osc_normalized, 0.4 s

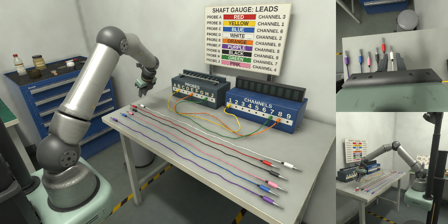R 599 310 87, 0 50 -87, 100 0 0, 22. Base. Camera -68 -597 557, 60 64 -47, 70 -71 -7

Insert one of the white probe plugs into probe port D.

[-0.014, 0.024, -0.137, 0.011, -0.005, 0.025, 0.59, 0.000, 0.000, 0.000]
